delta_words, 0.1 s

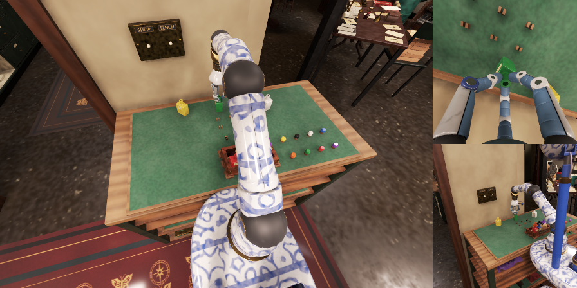R 13 543 659, -1 100 0, -99 -1 -12, 12, tips 0 -14 146, 13 8 146, -12 7 146. Base. Head -15 55. Camera 662, 0 82 57, 100 0 0

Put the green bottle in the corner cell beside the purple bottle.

R right 4 up 33 near 5 cw 2 close 12t500509496i489493494m512494494 B500500500
